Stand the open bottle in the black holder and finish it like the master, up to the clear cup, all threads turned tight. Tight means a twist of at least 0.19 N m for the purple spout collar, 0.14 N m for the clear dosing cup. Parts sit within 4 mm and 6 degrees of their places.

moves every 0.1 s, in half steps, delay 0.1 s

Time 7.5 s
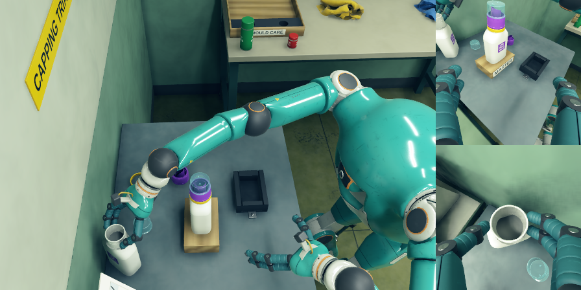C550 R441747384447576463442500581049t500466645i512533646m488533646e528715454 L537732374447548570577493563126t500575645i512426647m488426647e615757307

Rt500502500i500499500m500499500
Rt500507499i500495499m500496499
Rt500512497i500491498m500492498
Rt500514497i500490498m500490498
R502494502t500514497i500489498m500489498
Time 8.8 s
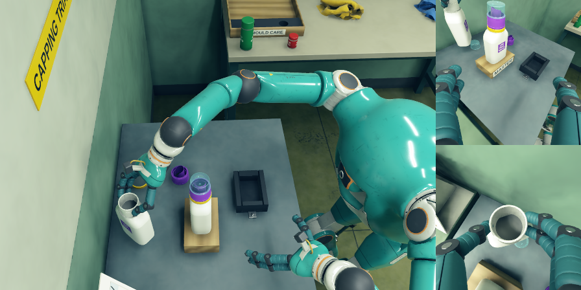C550 R450731402448581472448496585043t500469645i512530647m488530647e521705476 L537732374447548570577493563126t500575645i512426647m488426647e615757307

R554478597505518493500
R563480592505520495500
R572482585505522495500
R582488577503524494500
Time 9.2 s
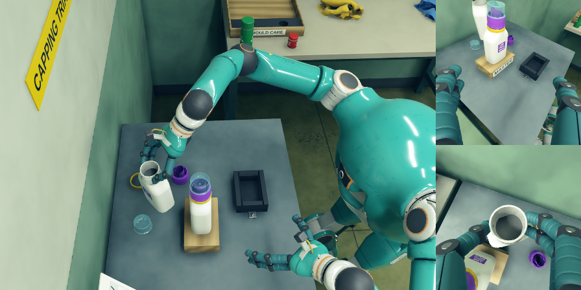C550 R462727423447583483460494592043t500469645i512530647m488530647e520700498 L537732374447548570577493563126t500575645i512426647m488426647e615757307

R589492570503526496500e521474566
R596494559502526498500
R604498548500526498500
R608504536500526500500
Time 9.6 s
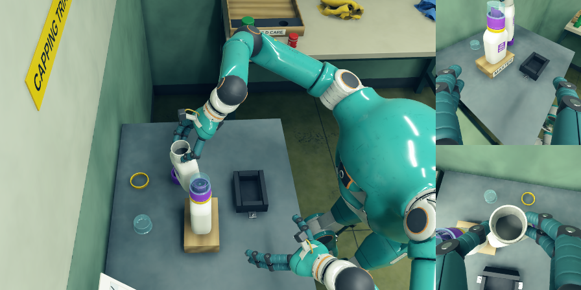C550 R482725438445583494479493598043t500469645i512530647m488530647e525695513 L537732374447548570577493563126t500575645i512426647m488426647e615757307

R611506527500526500500
R615506517498526502500e517462494
R614508509497526504500e519450479
R615510503497526504500e514456460
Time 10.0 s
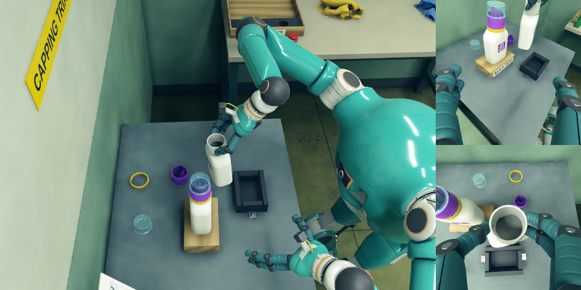C550 R507726444442581503499495600043t500469645i512530647m488530647e528690516 L537732374447548570577493563126t500575645i512426647m488426647e615757307

R616512497497526506500e509460441
R608514496497526508500e511460429
R596516496497524508500e513464427
R567520498497518504500e511476441
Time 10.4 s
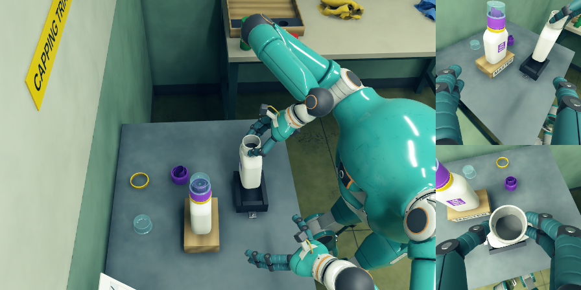C550 R530729445438577512518499598043t500469645i512530647m488530647e531680506 L537732374447548570577493563126t500575645i512426647m488426647e615757307

R533520497500508502500
R510514498
R502508498500500498500
hold
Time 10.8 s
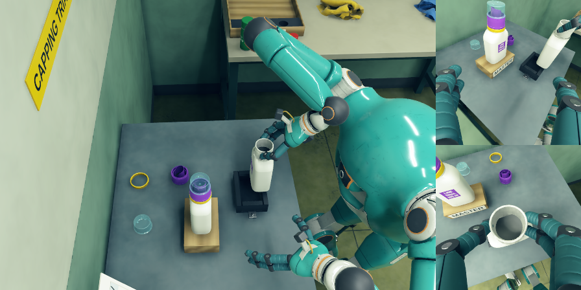C550 R537732444437576515523500597043t500469645i512530647m488530647e532677497 L537732374447548570577493563126t500575645i512426647m488426647e615757308

hold
hold
R496500497
R489500494
R483502493498498500500
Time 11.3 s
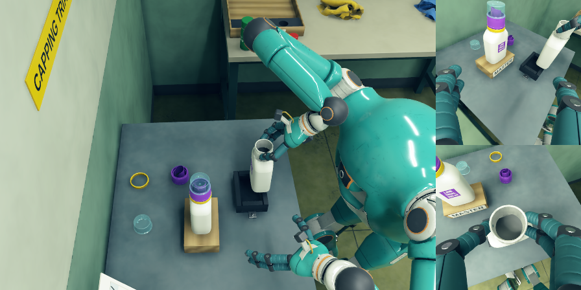C550 R536732444437576515523500597043t500469645i512530647m488530647e532678497 L537732374447548570577493563126t500575645i512426647m488426647e615757308

R477504491498498502500
R479504491498498502500
R481506491
R487508492
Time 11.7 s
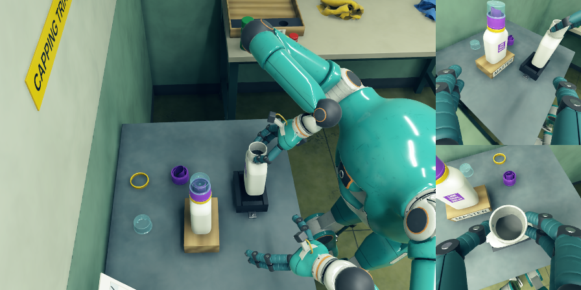C550 R532733442437576513522501598043t500469645i512530647m488530647e530680498 L537732374447548570577493563126t500575645i512426647m488426647e615757308

R493508495498500500500
R496510497e502498502
R498516500e506492501
R502522500e507490497
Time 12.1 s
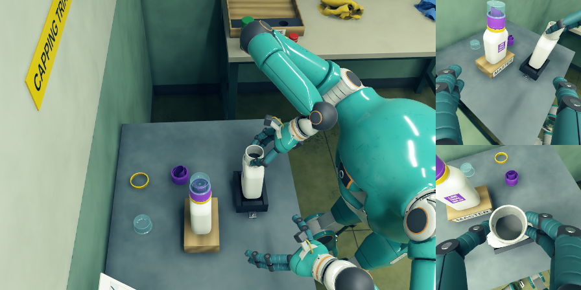C550 R530736441437576513522502598043t500469645i512530647m488530647e530681498 L537732374447548570577493563126t500575645i512426647m488426647e615757307

R502528500e501498494
R500530500
R500528502
R502522500
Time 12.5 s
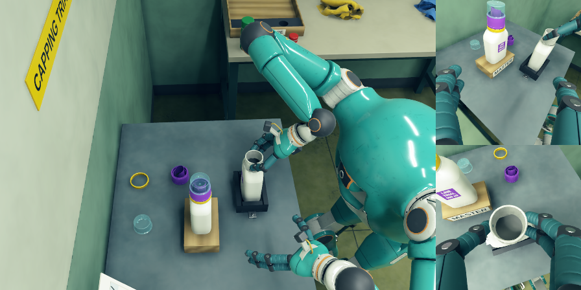C550 R530742441436576513522502598043t500469645i512530647m488530647e530681497 L537732374447548570577493563126t500575645i512426647m488426647e615757307

R502516500
R500508500
hold
hold
R500502500502498498500t500507499i500494499m500495499
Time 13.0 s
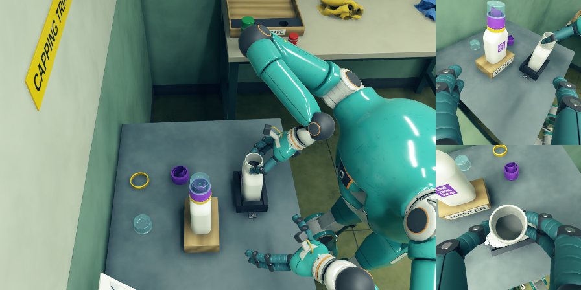C550 R530744441436576513522502598043t500469645i512530647m488530647e529682496 L537732374447548570577493563126t500575645i512426647m488426647e615757307

R500502500502496498500t500501500i500499500m500500501
Rt500499500i500502500m500502500
R500500502t500498500i500503500m500503500
R504494501502500500500t500497500i500504500m500504500
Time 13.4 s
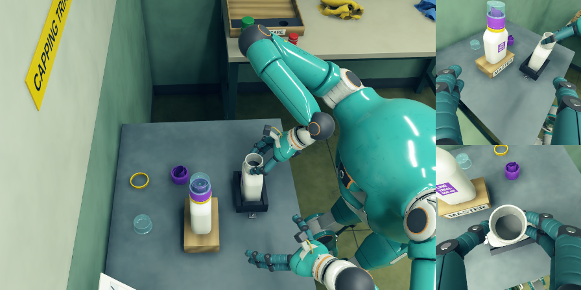C550 R530744441437576512520501598047t500467646i512532647m488531647e529682496 L537732374447548570577493563126t500575645i512426647m488426647e615757307

R506486499t500492500i500508500m500508500
R500472500500496500500t500484500i500515500m500515500
R485466504502492498500i500514500m500515500
R452484511502490498500
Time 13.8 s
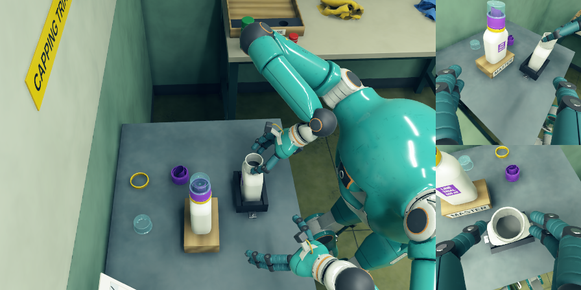C550 R531740441437576512518500598067t500457646i512542647m488541647e530681497 L537732374447548570577493563126t500575645i512426647m488426647e615757307

R416510518500490498500e490530569
R401526524500488498500e491540575
R401528526502484498500e493544572
R403528526504482499500e498540566
